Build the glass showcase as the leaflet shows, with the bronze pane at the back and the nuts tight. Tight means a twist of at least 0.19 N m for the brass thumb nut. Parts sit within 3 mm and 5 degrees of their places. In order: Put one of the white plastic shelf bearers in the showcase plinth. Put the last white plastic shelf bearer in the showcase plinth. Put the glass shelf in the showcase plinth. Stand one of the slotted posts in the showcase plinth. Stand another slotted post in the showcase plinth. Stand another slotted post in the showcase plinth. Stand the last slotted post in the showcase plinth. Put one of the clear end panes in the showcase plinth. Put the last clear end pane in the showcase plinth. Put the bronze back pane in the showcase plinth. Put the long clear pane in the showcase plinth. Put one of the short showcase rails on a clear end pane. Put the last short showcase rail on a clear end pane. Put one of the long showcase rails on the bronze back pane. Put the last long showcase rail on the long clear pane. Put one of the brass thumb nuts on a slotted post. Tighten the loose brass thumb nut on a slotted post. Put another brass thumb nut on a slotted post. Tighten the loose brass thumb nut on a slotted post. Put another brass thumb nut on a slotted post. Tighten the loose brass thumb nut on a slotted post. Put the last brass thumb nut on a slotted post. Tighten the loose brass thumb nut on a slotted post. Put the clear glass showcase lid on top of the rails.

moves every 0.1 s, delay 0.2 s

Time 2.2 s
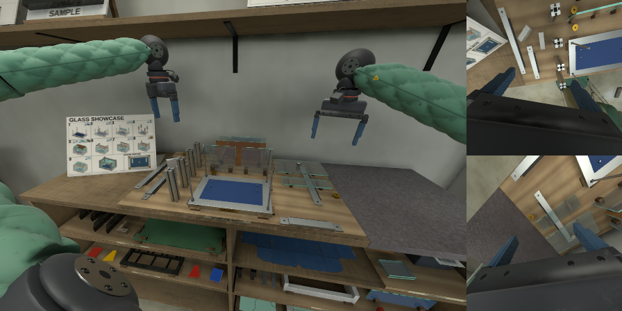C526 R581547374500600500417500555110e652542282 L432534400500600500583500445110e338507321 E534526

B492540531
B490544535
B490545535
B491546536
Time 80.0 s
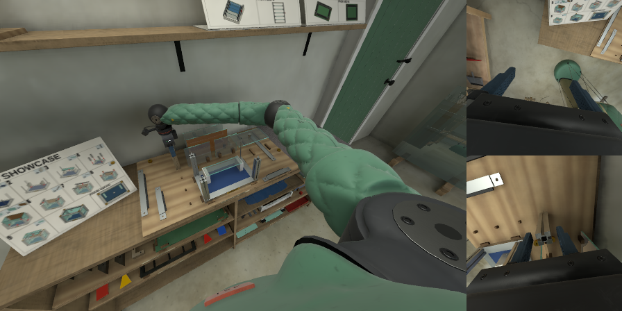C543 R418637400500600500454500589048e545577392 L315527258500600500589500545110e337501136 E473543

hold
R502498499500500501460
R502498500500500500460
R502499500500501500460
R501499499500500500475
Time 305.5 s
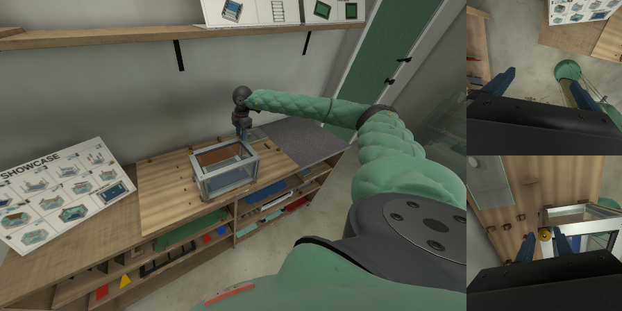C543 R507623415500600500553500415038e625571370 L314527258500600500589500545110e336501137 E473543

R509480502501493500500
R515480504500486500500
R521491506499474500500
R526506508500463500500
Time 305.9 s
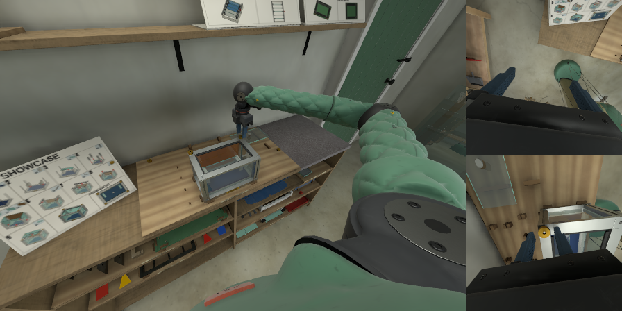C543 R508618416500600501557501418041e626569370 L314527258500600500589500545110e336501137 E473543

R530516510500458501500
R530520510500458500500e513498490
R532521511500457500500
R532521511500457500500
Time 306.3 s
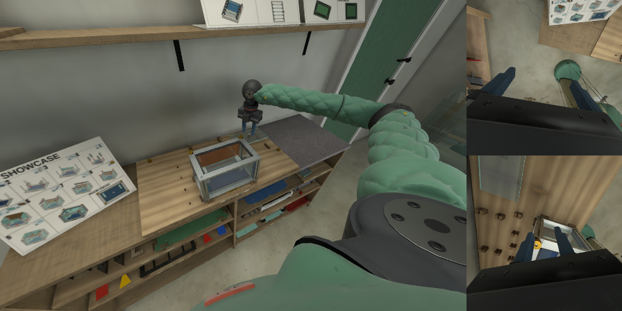C543 R518619419500600500589500455041e633568365 L314527258500600500589500545110e336501137 E473543

R532522510501457500500
R531521510501457501500
R531520510500458500500
R532521511500457500500
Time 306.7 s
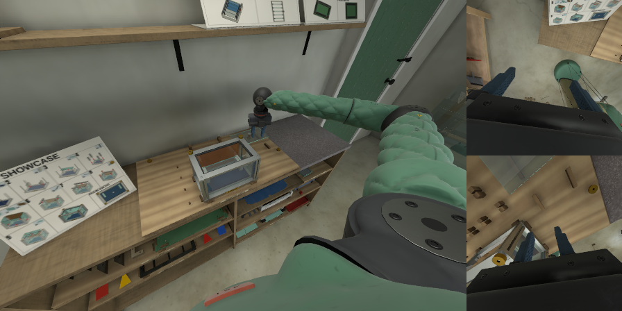C543 R532629424500600500598500519041e640567359 L314526258500600500589500545110e336501137 E473543

R531521510500457500500e508499492
R532521511501457500500e507498493
R530521510501458500500e506499494
R531521510500458500500
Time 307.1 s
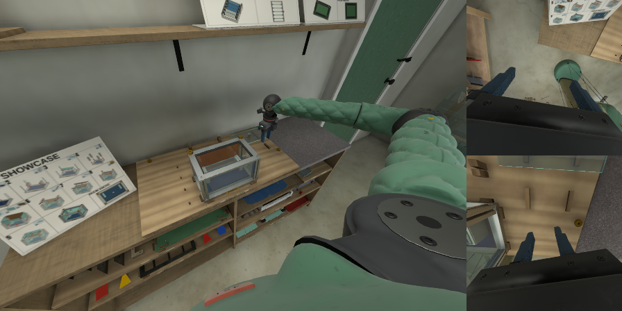C543 R545639429500600499567501574041e646567354 L314527258500600500589500545110e336501137 E473543

R531521510500457500500
R530520510501458500500
R528518509501462500500
R524516507500467500500
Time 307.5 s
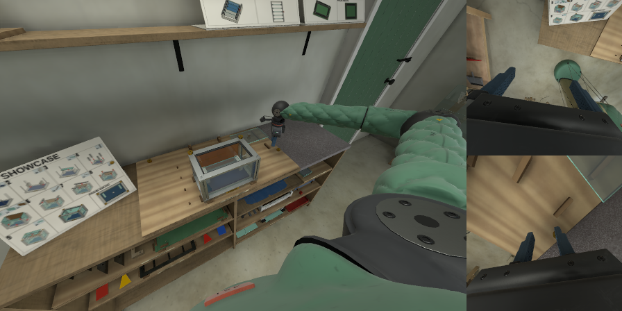C543 R558649434500600499508501600041e649566350 L313527258500600500589500545110e335501137 E473543

R518511506500475500500
R511506503500485500500
R505502500500493500500
hold
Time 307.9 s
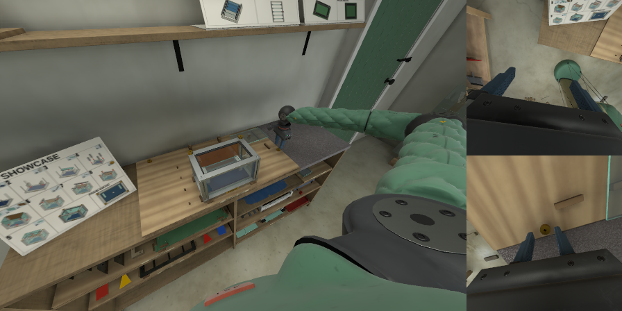C543 R569656438500600500460500592041e651566348 L313527258500600500589500545110e335501137 E473543

hold
hold
hold
hold
R499498499
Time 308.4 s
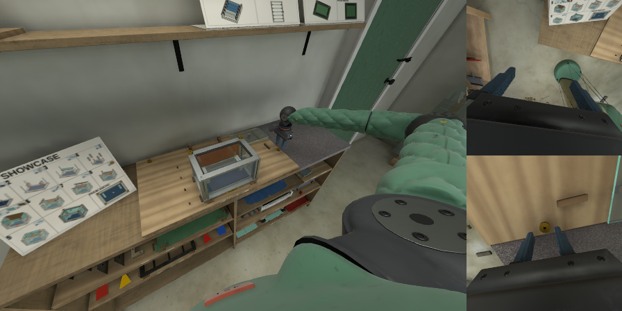C543 R570657438500600500454500589041e651566348 L313527258500600500589500545110e335501137 E473543

hold
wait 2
R500503499501500500500
R500508499
R500513499
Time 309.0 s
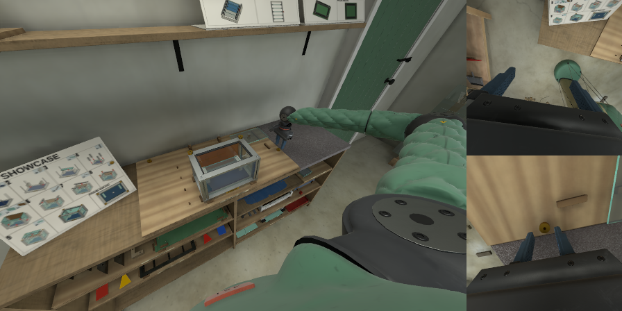C543 R570657438500600500454500589041e651567348 L313527258500600500589500545110e335501137 E473543

R500515500
R500513500
R500509499
R500504499
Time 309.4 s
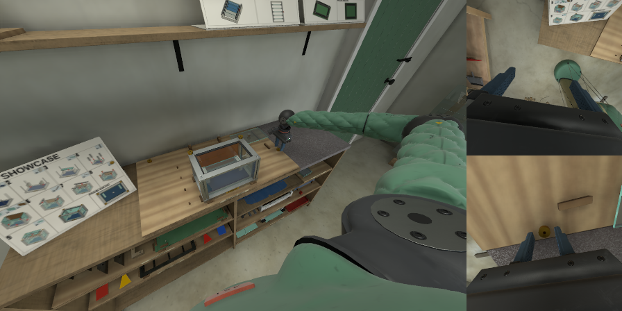C543 R569662438500600500454500589041e650568349 L313527259500600500589500545110e335501137 E473543

hold
hold
R500498499500500500460
hold
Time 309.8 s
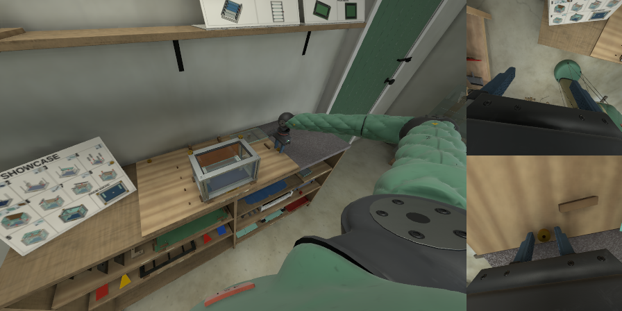C543 R569665438500600500454500589041e650569349 L313527258500600500589500545110e335501137 E473543

hold
hold
hold
hold
hold
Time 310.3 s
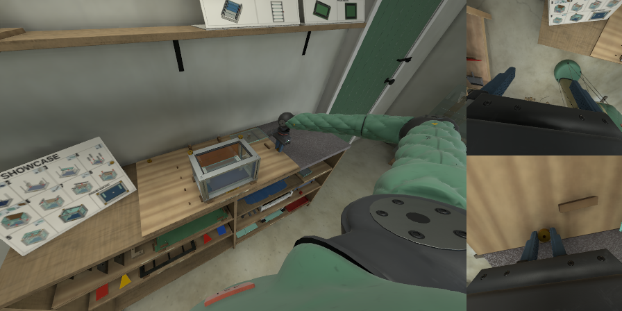C543 R569665438500600500454500589023e650569349 L313527258500600500589500545110e335501137 E473543

hold
R497494494500497500500
R493489489500492500500
R487481481500484500500
R480474473500476500500
R476469468500472500500
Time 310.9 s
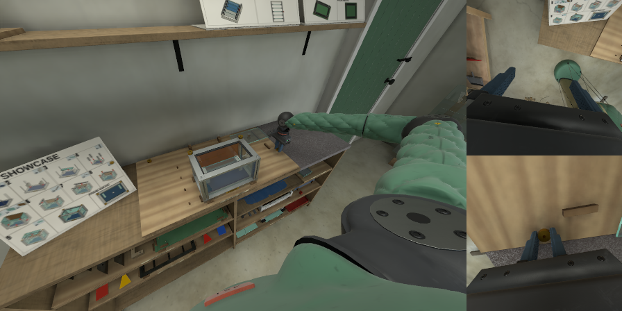C543 R567663435500600500446500584023e650568348 L313527258500600500589500545110e335501137 E473543

R475467465500470500500
R474466464500469500500e502491499
R473466464499469500500
R473467465499469500500
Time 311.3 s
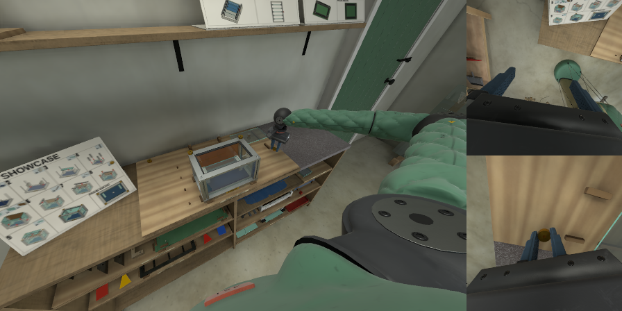C543 R557649421500600501416499554023e653565346 L313527258500600500589500545110e335501137 E473543

R474467465500469500500
R474466464500469500500
R474467464499469500500
R473466463499468500500
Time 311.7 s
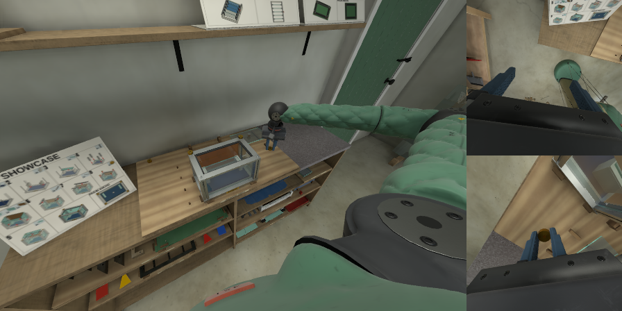C543 R545635406500600501400500510023e655562345 L313527259500600500589500545110e335501137 E473543

R474467465499469500500
R474467465499469500500
R474469465500469500500e486497516 L501499499
R479484471500475500500
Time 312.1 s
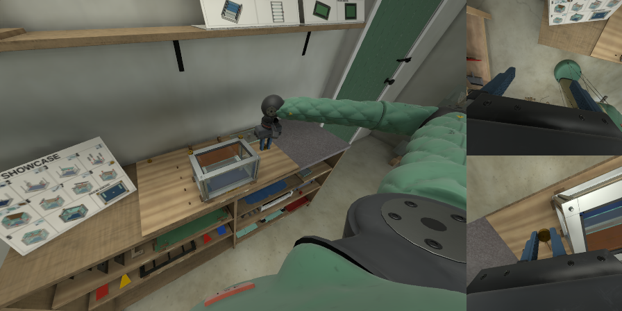C543 R533621391500600500407500462023e653561347 L313527259500600500589500545110e335501137 E473543

R485499479500482500500
R492510489499490500500
R499512497
R502508499
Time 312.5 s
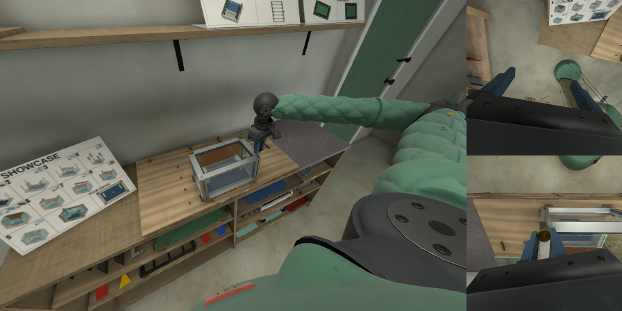C543 R525616380500600501425500434023e649560352 L313527259500600500589500545110e336501138 E473543

hold
R501499499
hold
hold
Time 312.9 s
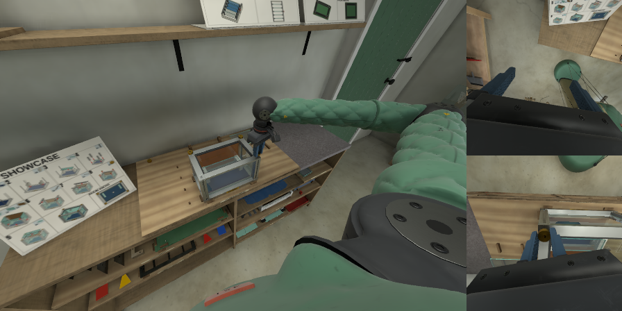C543 R525619379500600500426500433023e648561352 L313526259500600500589500545110e336501137 E473543

R501500500
R501501500
R501502500
hold
R501500499
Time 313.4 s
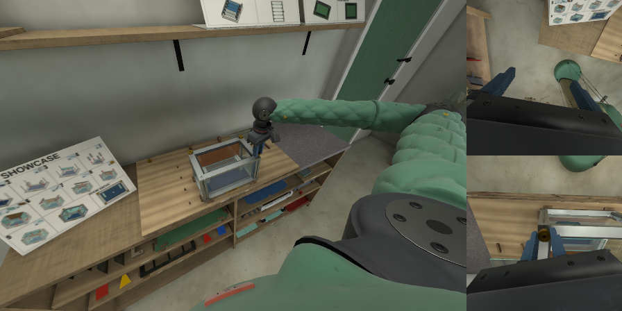C543 R525620380500600500426500433023e648561352 L313527259500600500589500545110e336501137 E473543

R501500499
R502500499
hold
R502500500
R501500500
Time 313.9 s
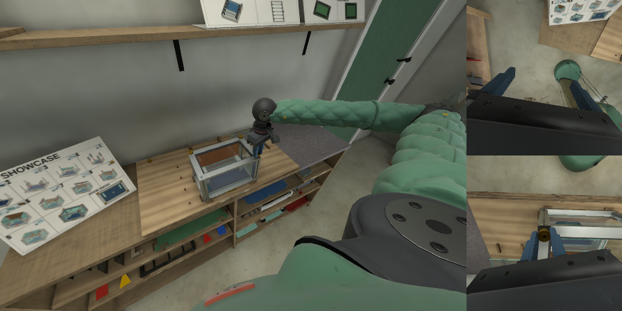C543 R525620380500600500426500433023e648561352 L313527259500600500589500545110e336501137 E473543

R501501500
R500501499
R500502499
R501503499
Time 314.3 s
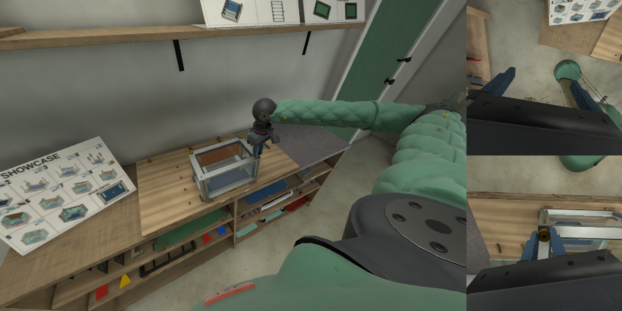C543 R525621380500600500426500433023e648562352 L313526259500600500589500545110e336501137 E473543

hold
R501499499
hold
hold
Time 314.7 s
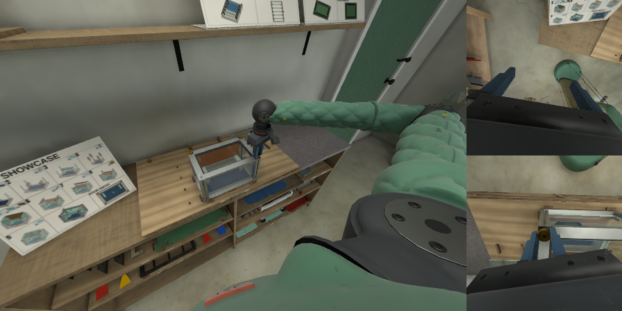C543 R525622380500600500426500433023e648562352 L313527259500600500589500545110e336501137 E473543

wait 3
R500499499500523500500
R500499498500546500500
R500499498500555501500
R500499498500555501500
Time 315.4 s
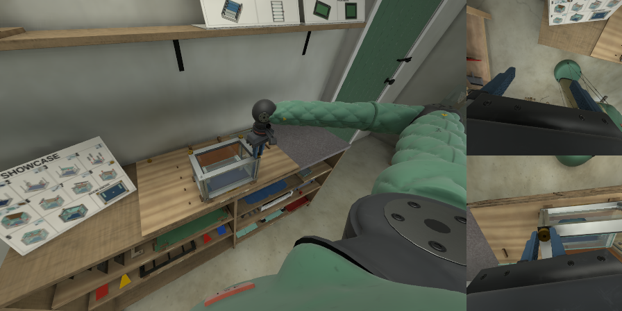C543 R525622380500600500412500452023e648562352 L313526259500600500589500545110e336501137 E473543

R499499498500556501500e497501503
R499499498500556501500
R499499498500556501500
R499499499500555501500
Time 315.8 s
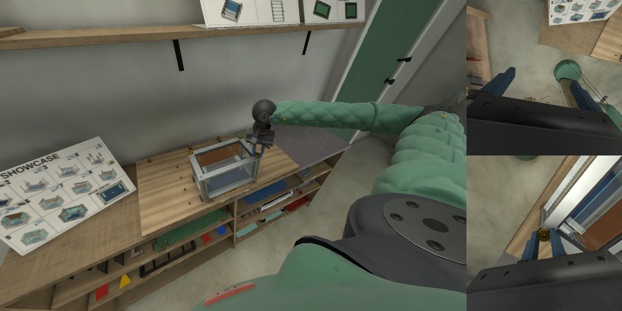C543 R525622380500600500406500533022e648562352 L313526259500600500589500545110e335501137 E473543

R499499499500555501500
R498499499500556501500e498500503
R498499499500555501500
R499499500500554501500
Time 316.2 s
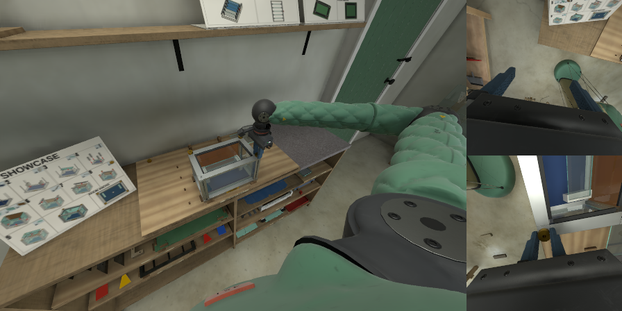C543 R525622380500600500461500592022e648563352 L313526259500600500589500545110e335501137 E473543

R499499500500555501500
R499499500501555501500
R499499500501555501500e498501502
R499499500500555501500
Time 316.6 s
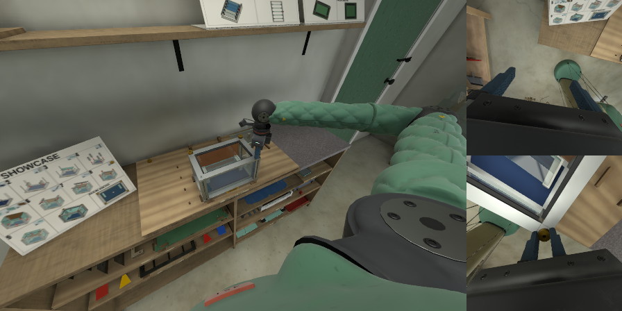C543 R525622380500600500542500591022e647564353 L313526259500600500589500545110e335501138 E473543

R500499501500556501500
R500499501501555500500
R500499500501556500500e497500503
R500499500501556501500
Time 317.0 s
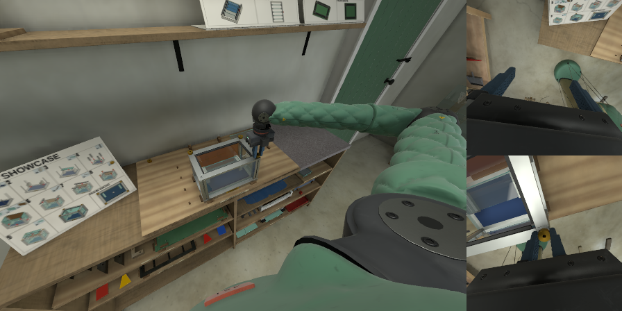C543 R525622380500600500595500531022e648564353 L313527259500600500589500545110e335501138 E473543

R501499500501555501500
R501499500500554501500
R501499500500555501500
R501499499501554500500
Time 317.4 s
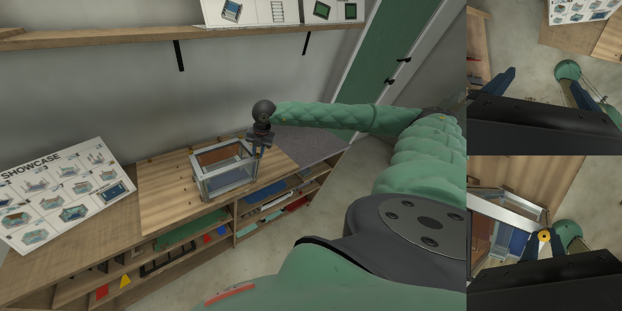C543 R525622380500600500586500450022e648564352 L313527259500600500589500545110e335501138 E473543

R501499499500547500500e498498503
R501499499500533501515
R501499499500499500512
R501499499500465500500
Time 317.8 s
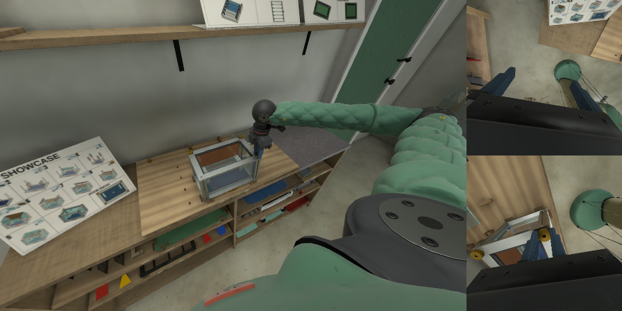C543 R525622380500600500530500405022e648564352 L313526259500600500589500545110e336500137 E473543

R501499499500450500500
R501499499500448500500
R501499500500447500500
R501498500501448501500
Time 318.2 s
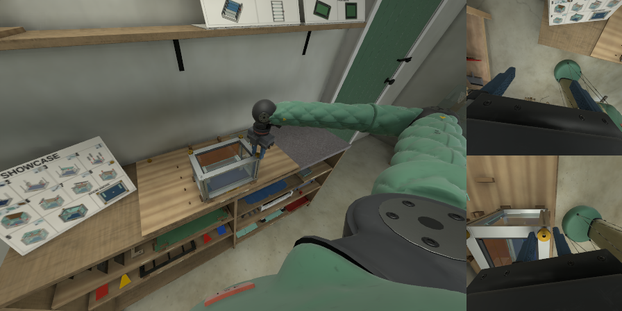C543 R525622380500600500573500431034e648564352 L313526259500600500589500545110e336501137 E473543

R501498500500448501500e498498502
R501499499500448500500
R501499499501447500500
R501500499500447500500
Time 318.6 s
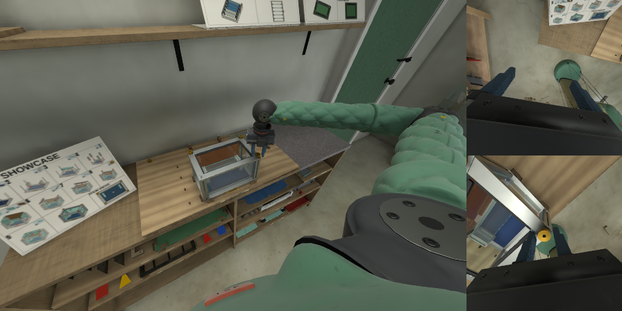C543 R525622380500600500600500503034e648564352 L313526259500600500589500545110e336501137 E473543

R501499499500447500500
R501499499500448500500e498497503
R501499500500447500500
R501498500500447500500
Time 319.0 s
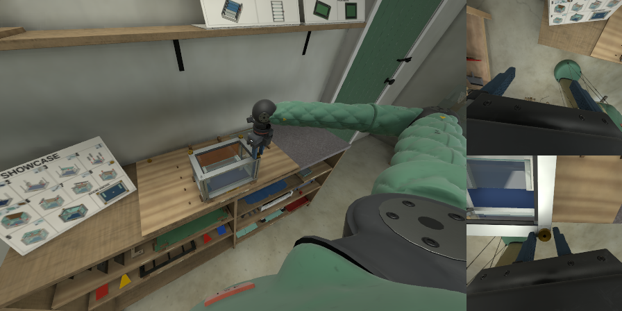C543 R525622380500600500567500574034e648564352 L313526259500600500589500545110e336501137 E473543

R501499499500447500500
R501499499500447500500
R501499499500447500500
R501499500500448500500
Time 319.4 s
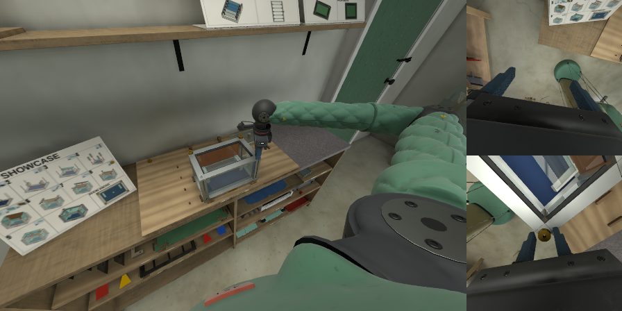C543 R525622380500600500493500600034e648563352 L313527259500600500589500545110e336501137 E473543

R501499500500448500500e498498503
R501499499500448500500
R501498499500448500500
R501499499500448500500
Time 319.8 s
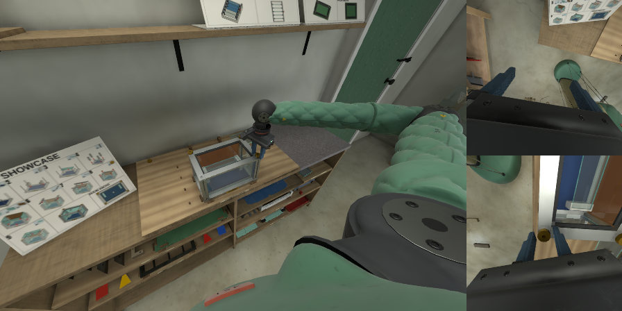C543 R525622380500600500424500565034e648563352 L313527259500600500589500545110e336501137 E473543

R501499499500448500500
R501499499500447500500
R501499500500448500500e498498503
R501499500500449500500
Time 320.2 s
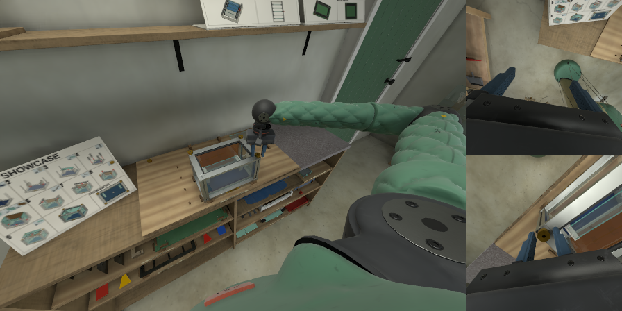C543 R525622380500600500401500490034e648563352 L313527259500600500589500545110e336501137 E473543

R501499499500448500500
R501500499500451500500
R501499499500469500500
R501499499500490500500
